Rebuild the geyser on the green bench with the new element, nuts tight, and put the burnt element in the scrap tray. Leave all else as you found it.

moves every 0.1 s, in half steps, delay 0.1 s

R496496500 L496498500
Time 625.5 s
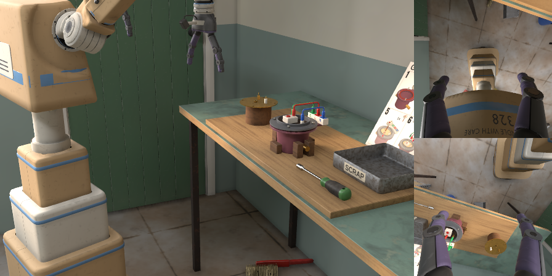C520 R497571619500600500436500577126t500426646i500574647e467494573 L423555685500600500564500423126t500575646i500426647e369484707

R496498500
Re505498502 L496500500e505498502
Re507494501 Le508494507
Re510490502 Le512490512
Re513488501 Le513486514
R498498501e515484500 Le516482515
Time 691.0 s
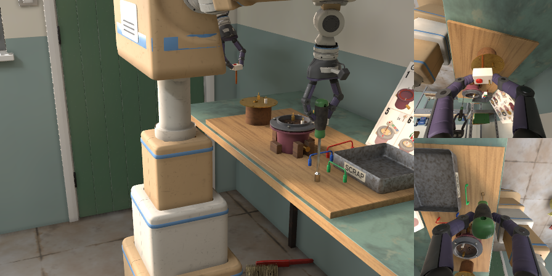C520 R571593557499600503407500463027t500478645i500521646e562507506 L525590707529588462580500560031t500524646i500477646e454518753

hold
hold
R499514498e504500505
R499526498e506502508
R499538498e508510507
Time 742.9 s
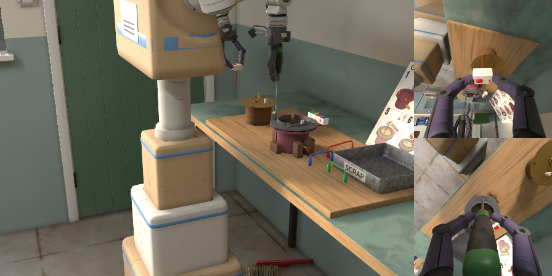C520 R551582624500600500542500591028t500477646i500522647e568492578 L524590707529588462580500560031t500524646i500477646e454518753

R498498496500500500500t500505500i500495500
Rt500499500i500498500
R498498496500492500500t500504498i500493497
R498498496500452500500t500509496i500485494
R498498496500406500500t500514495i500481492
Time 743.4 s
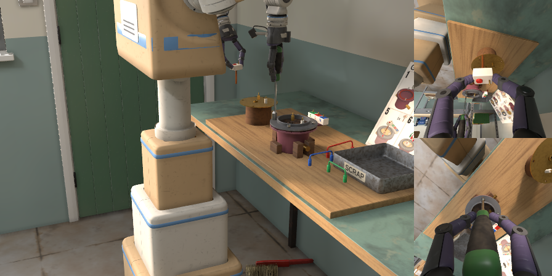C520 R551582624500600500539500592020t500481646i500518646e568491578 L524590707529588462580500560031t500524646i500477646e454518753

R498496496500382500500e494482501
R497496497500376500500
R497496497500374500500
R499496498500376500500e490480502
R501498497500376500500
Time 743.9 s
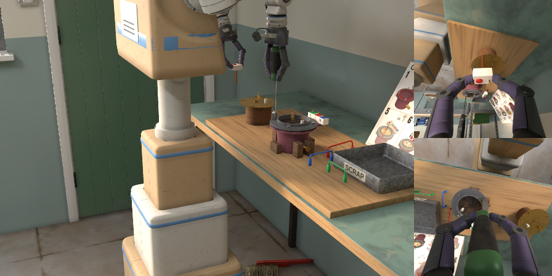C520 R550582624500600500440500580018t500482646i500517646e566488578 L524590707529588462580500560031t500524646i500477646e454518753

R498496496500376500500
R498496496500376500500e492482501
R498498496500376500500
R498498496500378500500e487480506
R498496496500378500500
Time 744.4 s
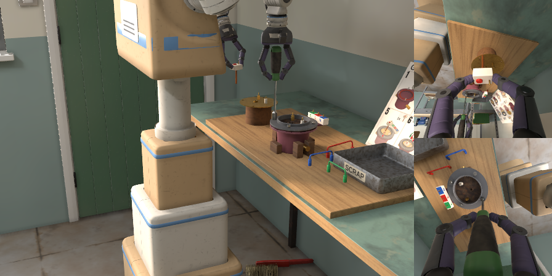C520 R550582624500600500401500484018t500482646i500517646e564483579 L524590707529588462580500560031t500524646i500477646e454518753

R499496498500376500500
R499496498500376500500
R498498496500376500500e485482507
R498498496500376500500
R498496496500376500500
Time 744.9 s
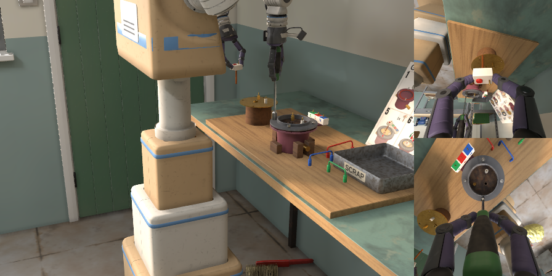C520 R551582624500600500469500405018t500482646i500517646e560479581 L524590707529588462580500560031t500524646i500477646e454518753

R499496498500378500500e485484507
R499498498500378500500
R498498496500374500500
R498496496501378502500e484484507
R498496496501378502500
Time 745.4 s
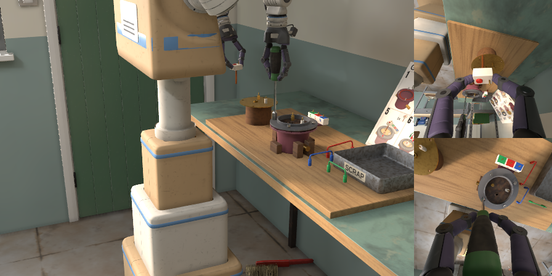C520 R551582624500600500570500429018t500482646i500517646e556474582 L524590707529588462580500560031t500524646i500477646e454518753

R499498498502376499500e493494503
R499498498502376499500t500509496i500486495
R498498496500376500500t500503499i500495499
R498496496500394500500t500499500i500501500
R498496496500472500500t500497500i500503500
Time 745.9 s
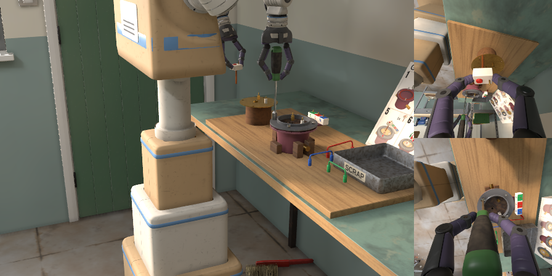C520 R551582624500600500596500528019t500482646i500518646e553471583 L524590707529588462580500560031t500524646i500477646e454518753

R498498496500562500500t500495500i500505500
R498498496500612500500t500490500i500510500
R499498498500622500500t500493500i500508500
R499498498500626500500i500505500
R498498496500622500500t500499500
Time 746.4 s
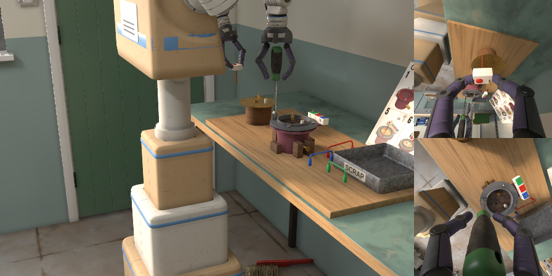C520 R551582624500600500594500467038t500472646i500527646e556474582 L525590707529588462580500560031t500524646i500477646e454518753

R498498496500626500500e514514496
R498498496500626500500
R498498496500624500500
R498498496500624500500
R498498496500624500500
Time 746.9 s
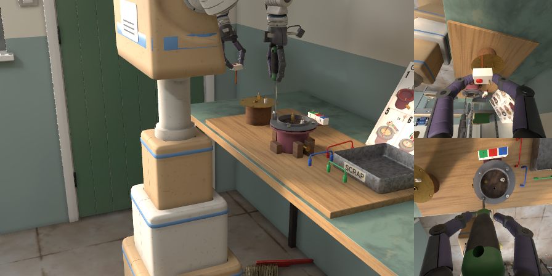C520 R551582624500600500513500401039t500472646i500528646e560478580 L524590707529588462580500560031t500524646i500477646e454518753

R498498496500626500500e510516498
R498498496500626500500
R498498496500626500500
R497498499500626500500
R499498498500626500500
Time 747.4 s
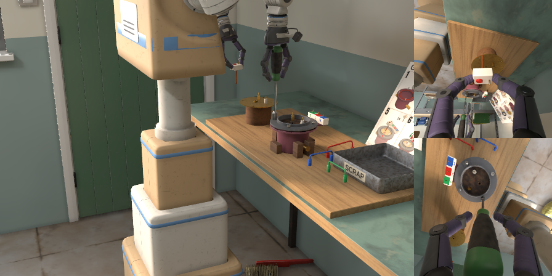C520 R551582624500600500417500444039t500472646i500528646e564482579 L524590707529588462580500560031t500524646i500477646e454518753

R498498496500624500500e507514501
R498498496500624500500
R498498496500624500500
R498498496500624500500
R498498496500626500500
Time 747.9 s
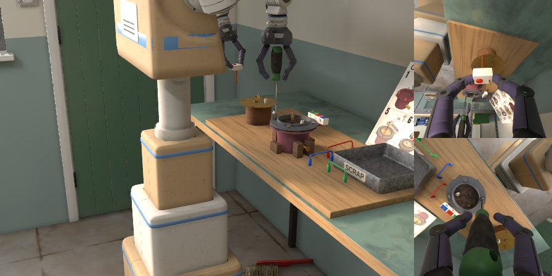C520 R551582624500600500412500548039t500472646i500528646e566487578 L524590707529588462580500560031t500524646i500477646e454518753

R498498496500624500500e506516499
R498498496500626500500
R499498498500624500500t500504500i500495500e499500503
R499498498500626500500e500496500
R498498496500616500500t500504500
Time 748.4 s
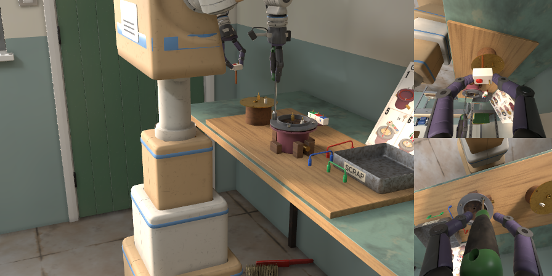C520 R551582624500600500503500600035t500474646i500526646e568491578 L524590707529588462580500560031t500524646i500477646e454518753

R498498496500574500500t500504500i500495500
Rt500504500i500495500
R498498496t500504500
R497498497502500499500t500504500i500495500
Rt500502499i500497499
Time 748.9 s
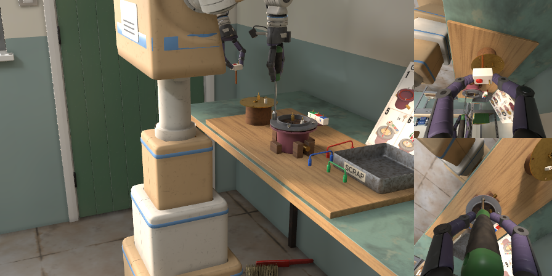C520 R551582624500600500545500589024t500479646i500520647e568491578 L524590707529588462580500560031t500524646i500477646e454518753

R498498496t500506498i500489496
Rt500511496i500483493
Rt500512495i500481492
R498496496500474500500t500510497i500485495
R498496496500428500500t500508497i500488496e493486503
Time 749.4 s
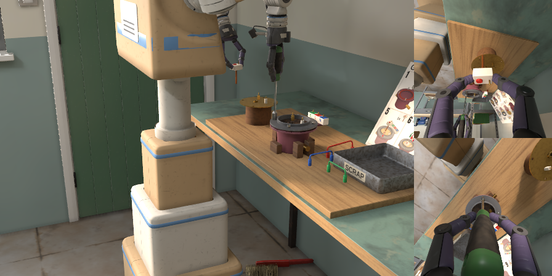C520 R551582624500600500545500590020t500481645i500518646e568491578 L524590707529588462580500560031t500524646i500477646e454518753

R498496496500390500500t500507498i500489497
R498496496500376500500t500506498i500491497
R498498496501374502500e491484504
R498498496501374502500t500505498i500492497
R498496496500376500500t500505499i500492498
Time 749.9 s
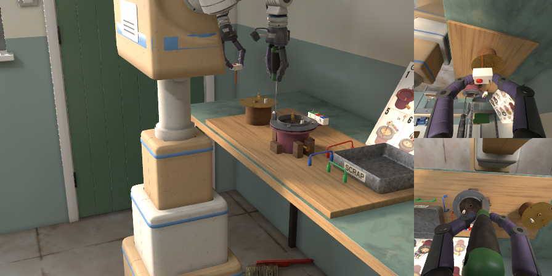C520 R551582624499600500452499588021t500480646i500518646e567488578 L524590707529588462580500560031t500524646i500477646e454518753

R498496496500374500500i500493498
R499498498500374500500e486480508
R499498498500376500500
R498498496502376499500
R498498496501378502500
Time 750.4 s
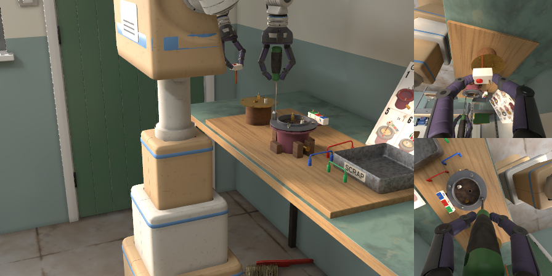C520 R551582624499600499400499497021t500480646i500518646e564483579 L524590707529588462580500560031t500524646i500477646e454518753

R500498496500374500500i500493498e485480507
R498498496500376500500
R498498496502376499500
R498498496501376502500
R499498498501376502500e483482510
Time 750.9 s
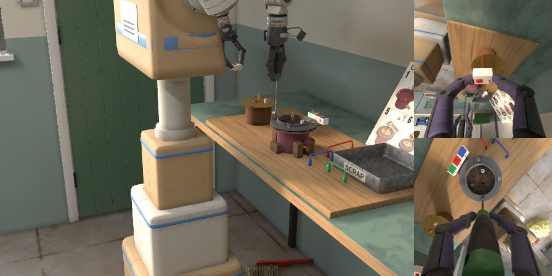C520 R551582624500600499458499409021t500480646i500518646e560478580 L524590707529588462580500560031t500524646i500477646e454518753

R499498498500376500500
R499498498502376499500
R498498496502374499500
R498498496500374500500e482484508
R498498496500376500500
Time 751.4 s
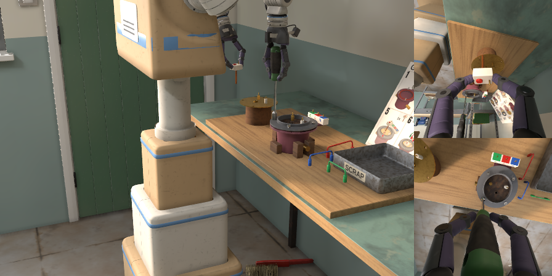C520 R551582624500600499562499422021t500480646i500518646e556474582 L524590707529588462580500560031t500524646i500477646e454518753

R499498498501378502500e497498503
R498498496501376502500
R498498496501374502500t500502499i500497499
R498498496500376500500t500501500i500499500
Rt500498500i500502500
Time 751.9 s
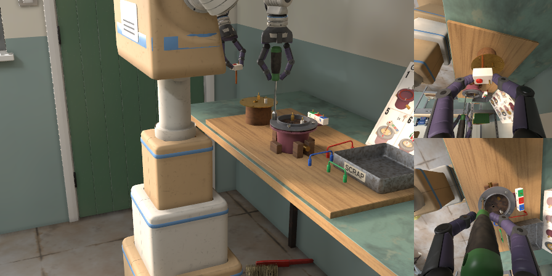C520 R551582624500600500598500520022t500480646i500519647e553471584 L525590707529588462580500560031t500524646i500477646e454518753

R499498498502522499500t500496500i500504500
R498498496503594501500t500491500i500509500
R500498496500620500500t500493500
R498498496500622500500t500496500e514514496
R499498498500626500500i500502500
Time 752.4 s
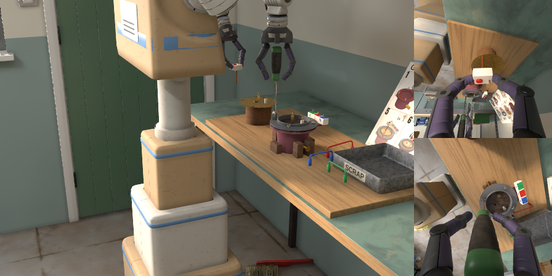C520 R551582624500600500597500478039t500472646i500527647e555473583 L525590707529588462580500560031t500524646i500477646e454518753

R497498497500624500500
R498498496500624500500
R498498496500622500500
R498498496500622500500e510514498
R498498496499622498500
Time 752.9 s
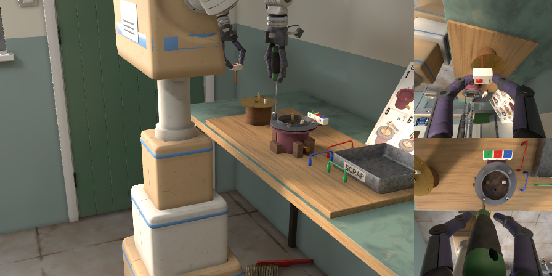C520 R551582624499600500525500403040t500471646i500528647e559477580 L524590707529588462580500560031t500524646i500477646e454518753

R498496496499626498500
R499496498500624500500
R498498496500624500500
R498500496500622500500e511518500
R498498496500624500500
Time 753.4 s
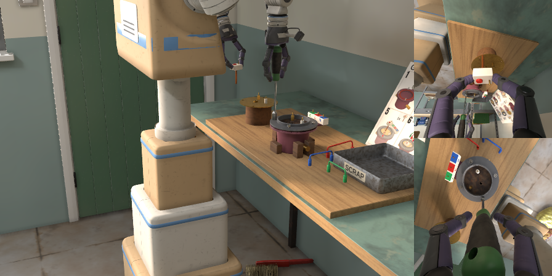C520 R551582624500600500425500434040t500471646i500528647e563481579 L524590707529588462580500560031t500524646i500477646e454518753

R498498496500626500500
R497498499500624500500
R499498498500622500500e507516501
R498498496500624500500
R498498496500624500500
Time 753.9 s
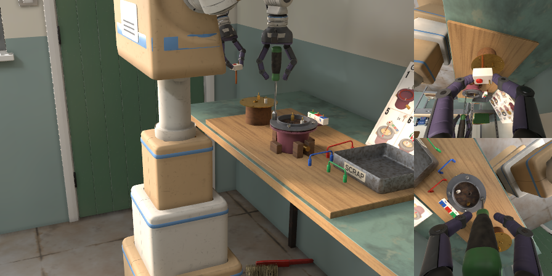C520 R551582624500600500407500536040t500471646i500528647e565486578 L524590707529588462580500560031t500524646i500477646e454518753

R498498496500626500500
R499498498500624500500e505516502
R498498496500624500500
R497498497500624500500e500506504
R498498496500626500500e499500503
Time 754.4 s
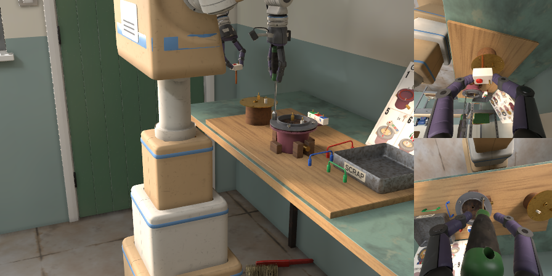C520 R551582624500600500490500599040t500471646i500528647e568490578 L524590707529588462580500560031t500524646i500477646e454518753

R498498496500600500500t500505500i500495500
R498498496500552500500
Rt500505500i500495500
Rt500505500i500495500
Rt500505500i500495500
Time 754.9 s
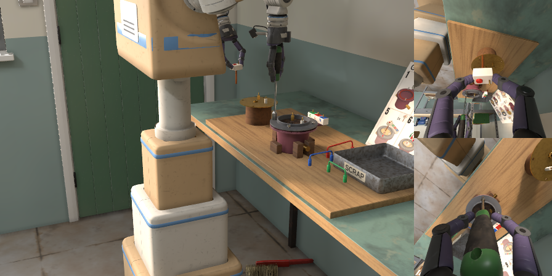C520 R551582624500600500545500589030t500477646i500523647e568491578 L524590707529588462580500560031t500524646i500477646e454518753

Rt500505500i500495500
Rt500501499i500498499
Rt500504498i500493497
Rt500505498i500492497
hold
R498500496
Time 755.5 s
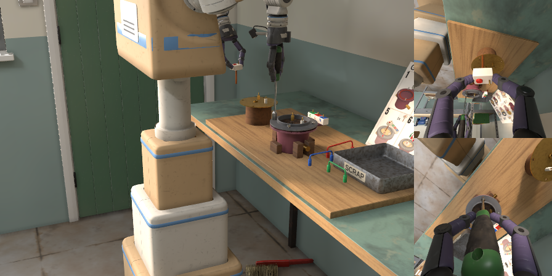C520 R551582624500600500545500590024t500480646i500520646e568491578 L524590707529588462580500560031t500524646i500477646e454518753

R498508496
R498510496
R498508496
hold
hold
R498502496500450500500t500511496i500485495
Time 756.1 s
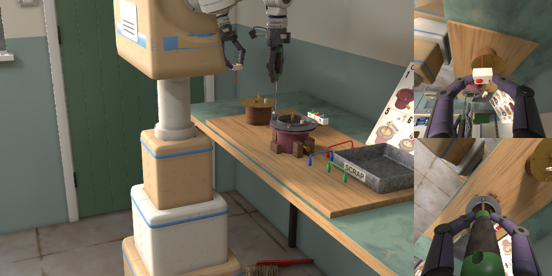C520 R551583624500600500544500590023t500480646i500520646e568491578 L524590707529588462580500560031t500524646i500477646e454518753

R498498496500402500500t500519492i500473488e491482504
R498498496500378500500t500525488i500465482
R498498496500374500500
R499498498500376500500
R499498498501376502500e489480505
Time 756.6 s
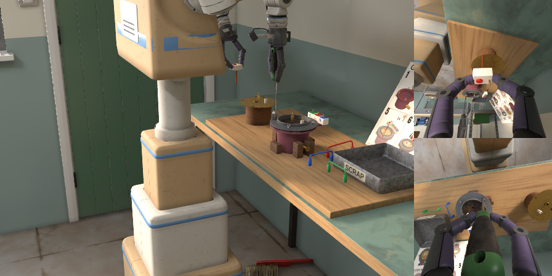C520 R551583624500600500469500595020t500481645i500518646e566488578 L524590707529588462580500560031t500524646i500477646e454518753

R498498496501374502500
R498498496502374499500
R498498496502374499500
R499498498500374500500e486482508
R499498498500376500500
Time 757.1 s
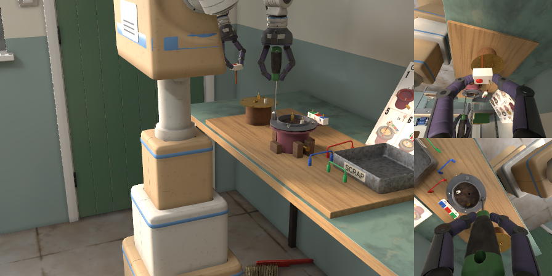C520 R551583624500600500401500516020t500481645i500518646e564483579 L524590707529588462580500560031t500524646i500477646e454518753

R499498498500372500500
R498498496501376502500e487482506
R498498496501374502500
R498498496503374501500
R498498496502376499500
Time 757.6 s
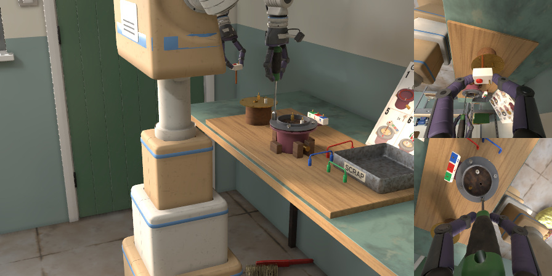C520 R551582624499600499442499419020t500481645i500518646e560478581 L525590707529588462580500560031t500524646i500477646e454517753

R497498497502376499500e482484508
R497498497500376500500
R498498496501374502500
R498498496501374502500e484486509
R498498496501376502500e492494506
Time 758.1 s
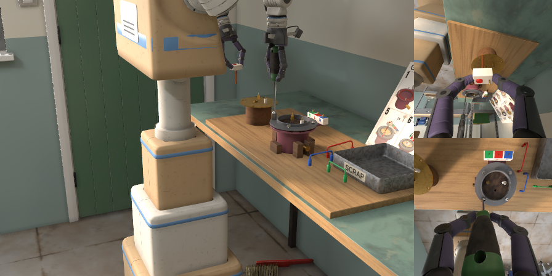C520 R551583624500600500547500411020t500481645i500518646e556474583 L524590707529588462580500560031t500524646i500477646e454518753

R499498498500374500500
R499498498500374500500e501502502
R498498496500374500500e504504500
R498498496501376502500
R500498496501386502500
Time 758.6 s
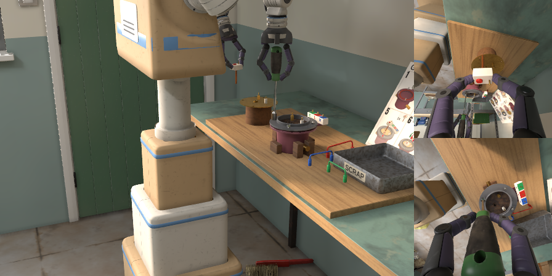C520 R550583624500600499600500502020t500481645i500518646e555473583 L524590707529588462580500560031t500524646i500477646e454518753

R499498498500426500500
R498498496500468500500
hold
hold
hold
